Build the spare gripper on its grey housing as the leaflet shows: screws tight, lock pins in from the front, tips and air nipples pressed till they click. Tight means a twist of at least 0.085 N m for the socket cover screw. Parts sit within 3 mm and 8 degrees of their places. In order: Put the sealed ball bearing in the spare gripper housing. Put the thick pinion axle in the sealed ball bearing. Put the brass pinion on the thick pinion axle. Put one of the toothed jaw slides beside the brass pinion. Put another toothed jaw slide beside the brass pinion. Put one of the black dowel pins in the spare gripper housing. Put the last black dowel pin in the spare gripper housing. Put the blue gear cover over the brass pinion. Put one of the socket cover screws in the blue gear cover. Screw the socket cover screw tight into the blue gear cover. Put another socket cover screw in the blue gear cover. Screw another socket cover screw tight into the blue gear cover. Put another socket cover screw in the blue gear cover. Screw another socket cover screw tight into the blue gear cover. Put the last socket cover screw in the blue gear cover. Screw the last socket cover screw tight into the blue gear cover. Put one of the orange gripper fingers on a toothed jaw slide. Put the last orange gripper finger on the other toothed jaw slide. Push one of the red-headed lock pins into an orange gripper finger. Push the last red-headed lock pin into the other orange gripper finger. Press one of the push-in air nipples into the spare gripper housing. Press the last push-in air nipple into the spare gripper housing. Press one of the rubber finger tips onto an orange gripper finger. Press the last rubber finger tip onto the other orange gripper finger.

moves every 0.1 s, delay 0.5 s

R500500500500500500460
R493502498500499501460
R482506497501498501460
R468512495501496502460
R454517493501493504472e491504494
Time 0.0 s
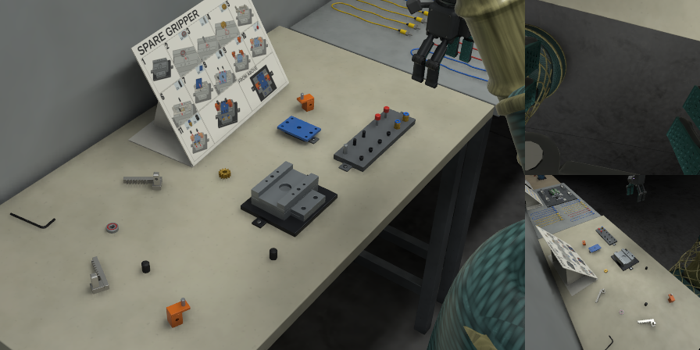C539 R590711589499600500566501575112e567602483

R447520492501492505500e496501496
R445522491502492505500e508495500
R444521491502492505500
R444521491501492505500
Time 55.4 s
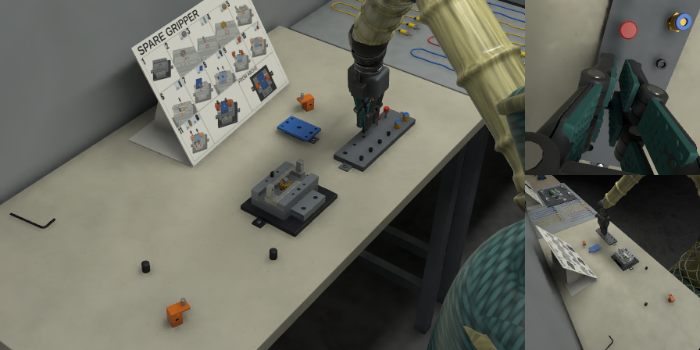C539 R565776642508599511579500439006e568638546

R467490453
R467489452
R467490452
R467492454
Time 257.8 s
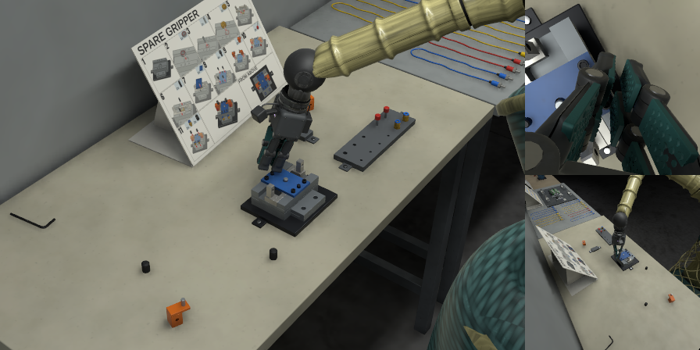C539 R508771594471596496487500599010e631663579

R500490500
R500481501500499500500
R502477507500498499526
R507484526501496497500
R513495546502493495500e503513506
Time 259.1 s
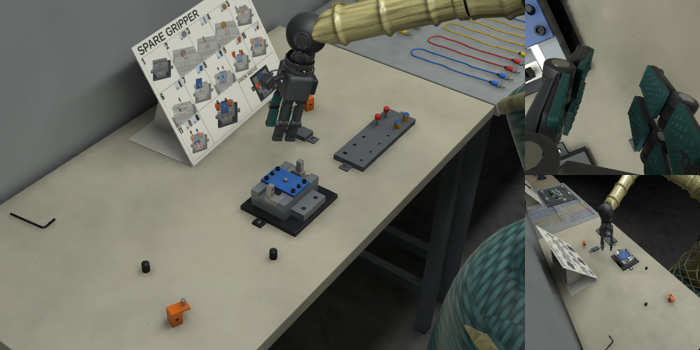C539 R515764619480598495474499597044e632667581

R514505552504492494500
R513506547504493495500
R508508532503495496500
R504509517502497497500
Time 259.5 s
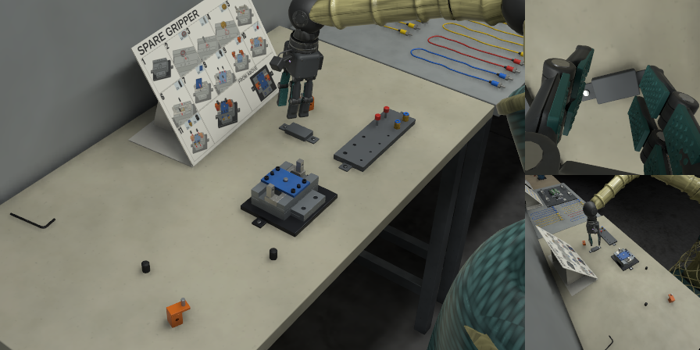C539 R523766645489599496461500592044e625675583

R501507507
R500504502
hold
hold
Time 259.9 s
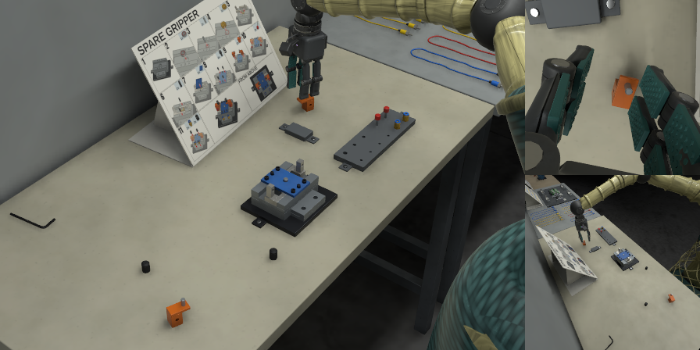C539 R529769668498600498450501586044e612684585

hold
hold
R499505499
R499511499
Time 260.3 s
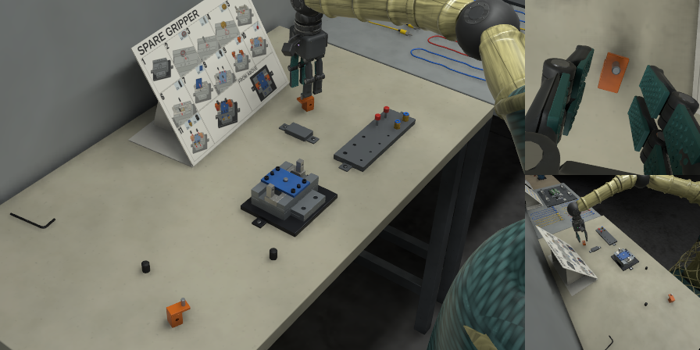C539 R531772673500600499447501585044e608688585

R500514500
R500513500
R500512499
R500511499
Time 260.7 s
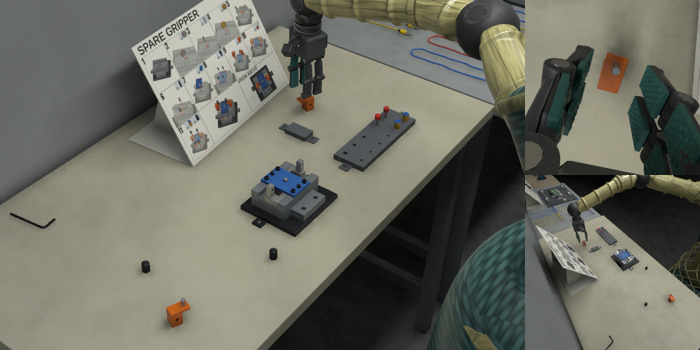C539 R531772673500600500447500585044e608687585

R500507499
hold
hold
R500498499500499500460
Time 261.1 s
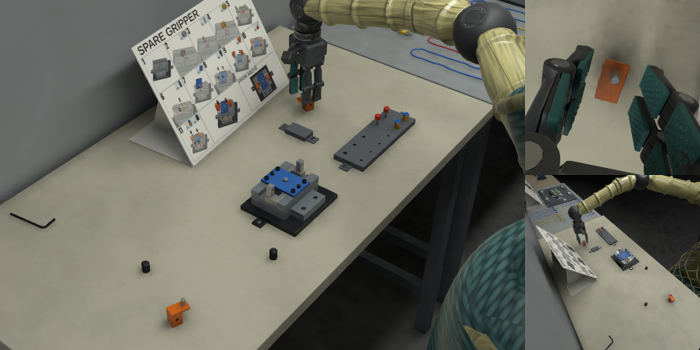C539 R531777673500600500447501585044e607690586

R500499499500499500460
R500500500500500500460
R500499500500500500475
R499499499
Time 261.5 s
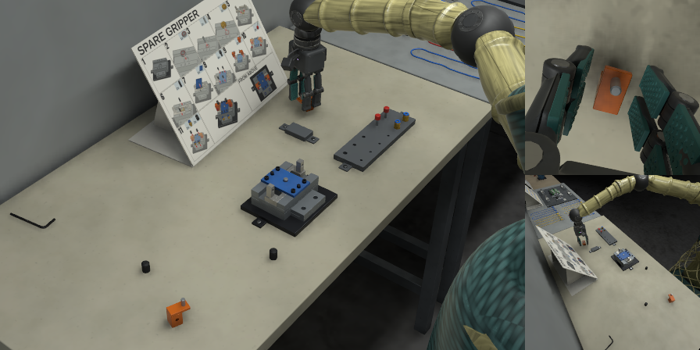C539 R531782673500600500447501585044e606692586

hold
hold
hold
R500494499
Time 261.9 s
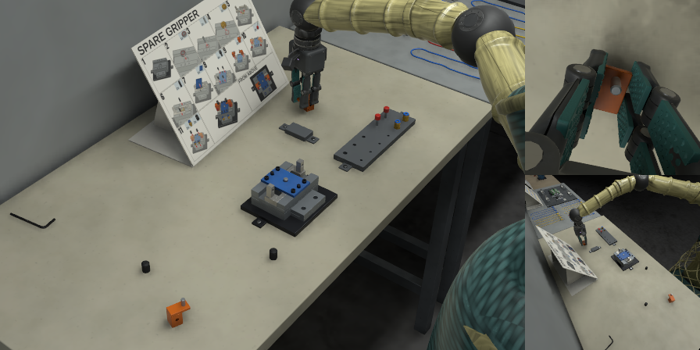C539 R531781673500600500447500585021e606692586

R500489498e506496499
R499484493e508491499
R498482485500499500500e512484498
R496482468500496500500e523476497
R495483453500494500500e530472496
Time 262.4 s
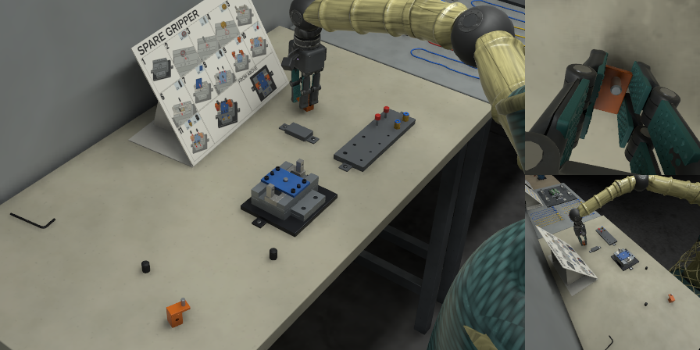C539 R530781673500600499447501585021e606692586

R494483445500493500500e530472494
R494484442499493500500e526475494
R493485441498493500500e522478494
R494485442498493499500e519480493
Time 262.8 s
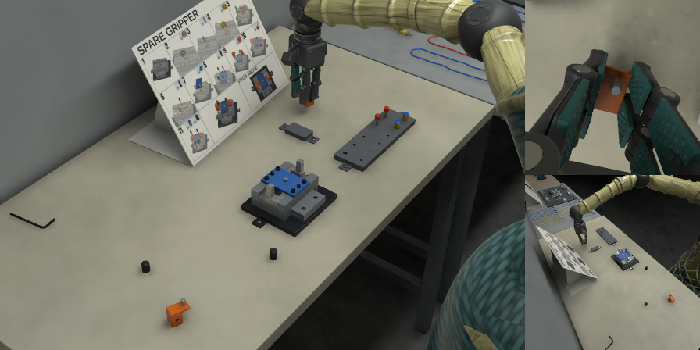C539 R530777671500600500446500584021e610687586

R494485442499492499500e516481493
R493485442499492500500e514483493
R493484441499493500500e512484493
R494485443499493500500
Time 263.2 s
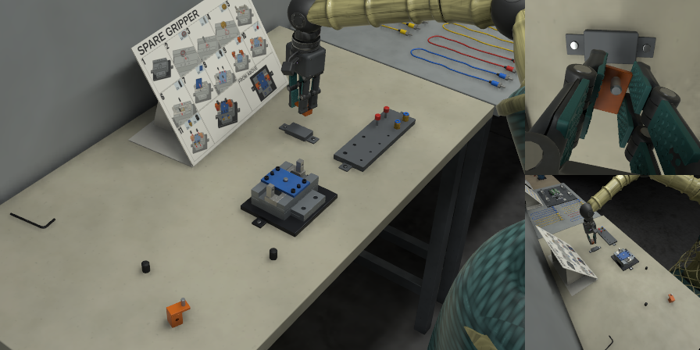C539 R528769647500600501438499578021e623675583

R494487447499493500500
R494489454499494499500
R495495467499496499500
R497501479e500500500
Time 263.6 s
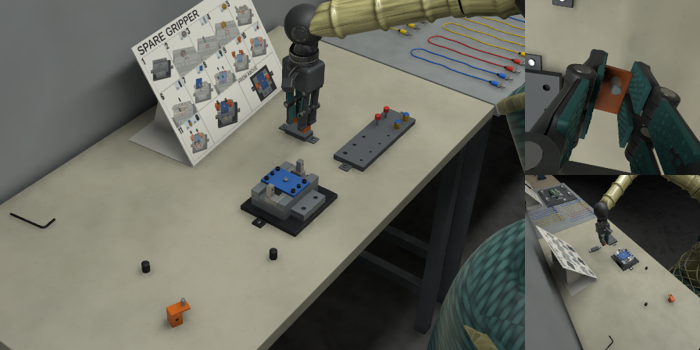C539 R526763625500600501430499572021e631666580

R499505490499499500500
R500505498
hold
hold
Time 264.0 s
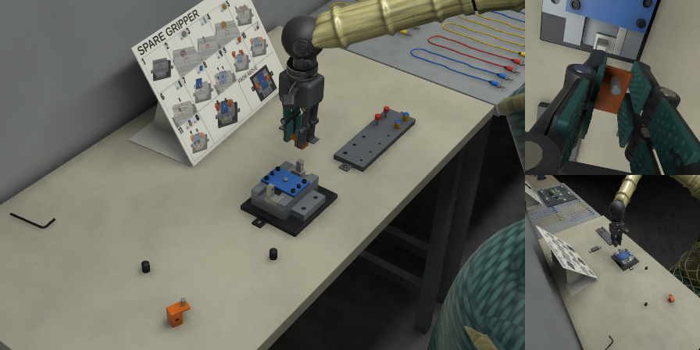C539 R523757599500600501422499563021e634659577

hold
hold
R500505499
R500510499
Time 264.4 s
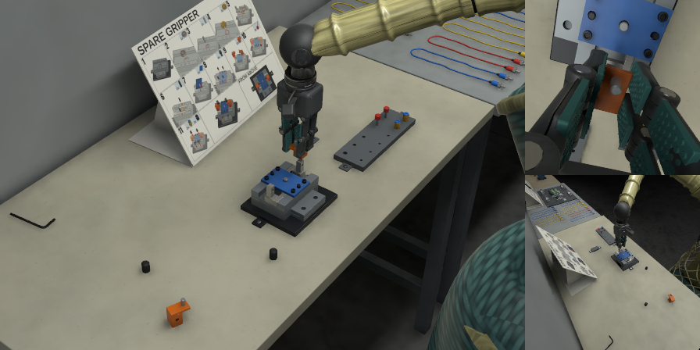C539 R523758594500600500421500561021e634659577

R500511500
R500509500
R500510499
R500511499
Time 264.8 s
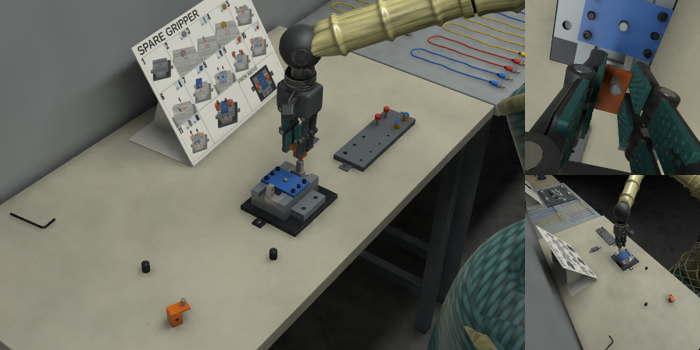C539 R523758594500600500421500562021e634659577

R499512499
R499511499
R500507499
hold
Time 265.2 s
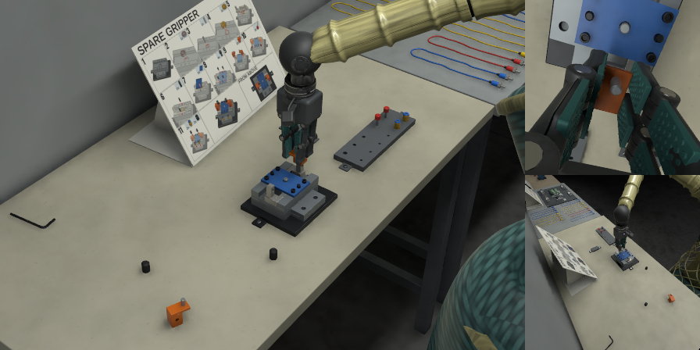C539 R523762594500600500421500562021e633660578

hold
R500501500500500500510
hold
hold
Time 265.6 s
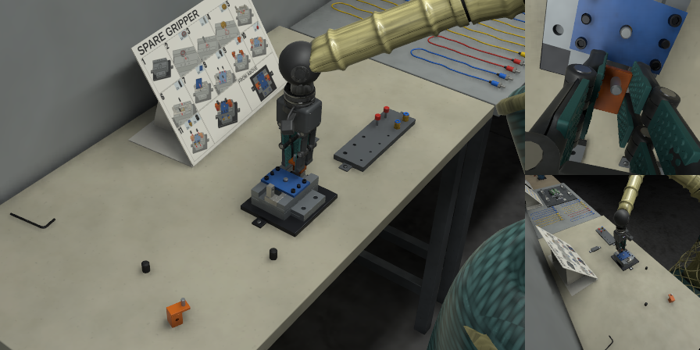C539 R523768594500600500421500562021e631662578

hold
hold
hold
R500494499
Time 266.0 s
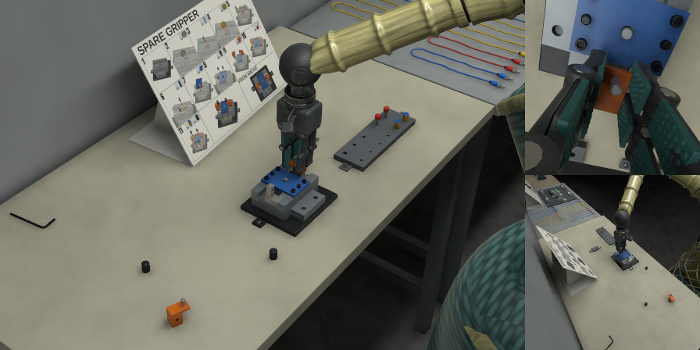C539 R523769594500600500421500562026e631662578

R500488499e504498499
R499479499e505496498
R497474495500500500512e503492496
R486479478500502500500e491486494
R475490460500505500500e475484493
R467499451500506499500e465484492
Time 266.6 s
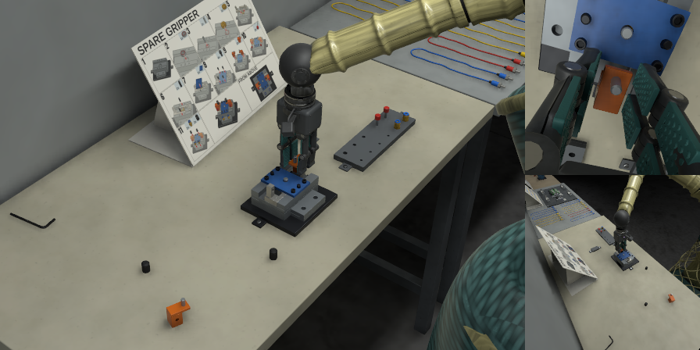C539 R523769594500600500421500562032e631662578

R466505448500506499500e460487491
R467507448500506500500e459488490
R468507448499506501500e457489489
R466506447499507501500e456489487
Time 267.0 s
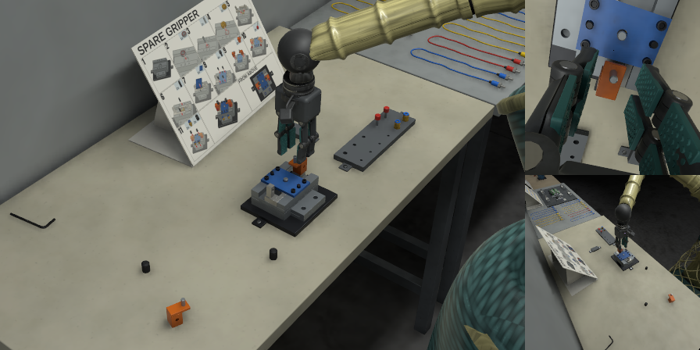C539 R522760592500600500422500562036e631658577

R466507447500507500500e454491485
R467508447500506500500e453493483
R466507447499506501500e453494481
R466506448499506501500e454494478
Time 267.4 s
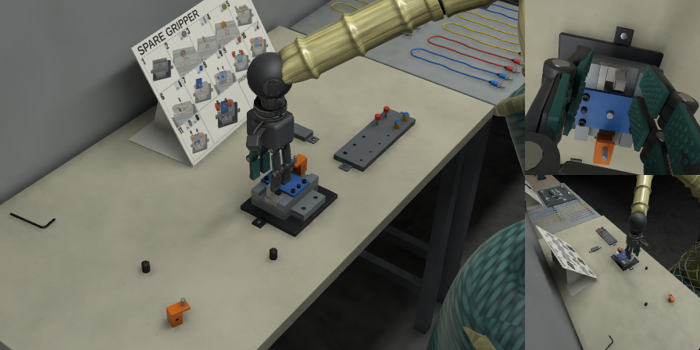C539 R506760568501600501428500570044e614651572

R467507448500506501500e454496476
R467507448500506500500e453498474
R467507449499506500500e454499473
R468507451499506501500e458500473
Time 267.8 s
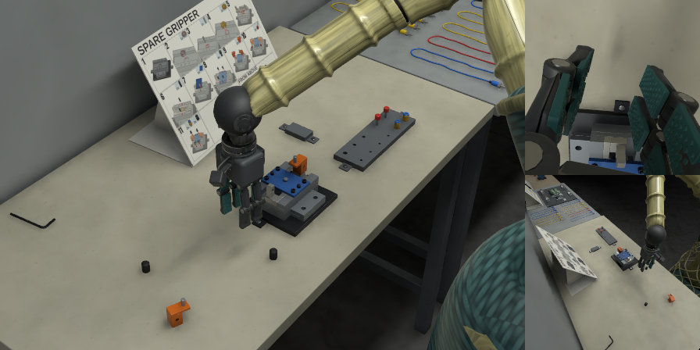C539 R493763547501600501435500576044e593647565

R472507457500505501500e463502475
R481508470500504501500e474504482
R489509482
R495508493
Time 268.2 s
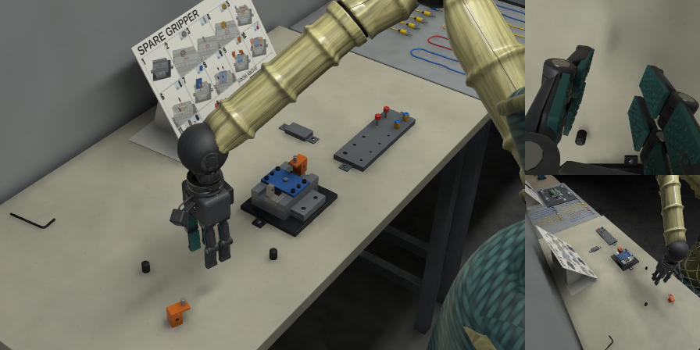C539 R479766524501600501442499581044e572645554

R498505499
hold
hold
R500500500500501500500
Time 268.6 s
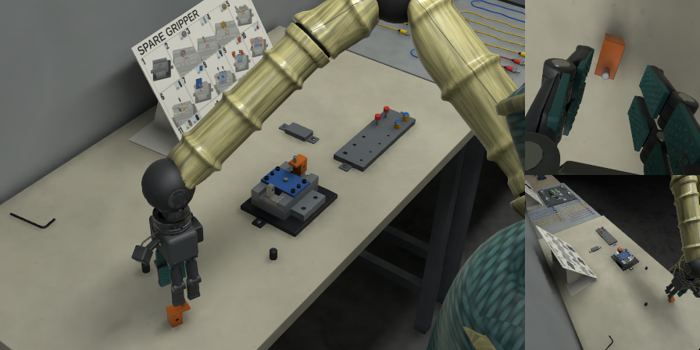C539 R466770504501600501449500586044e556645543

hold
hold
R500505500
R500510500
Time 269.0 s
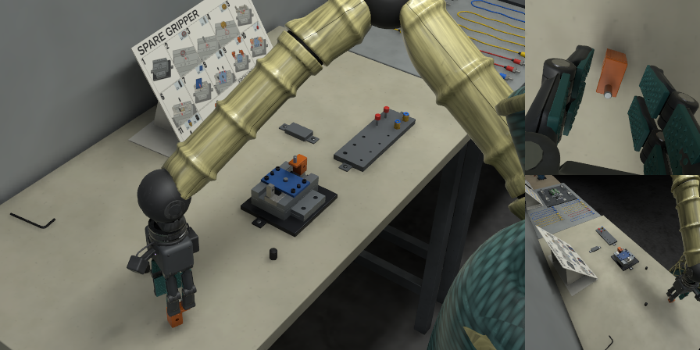C539 R464773501500600501450499586044e553647541

R500513499
R500514500
R501514500
R500512500e496508503
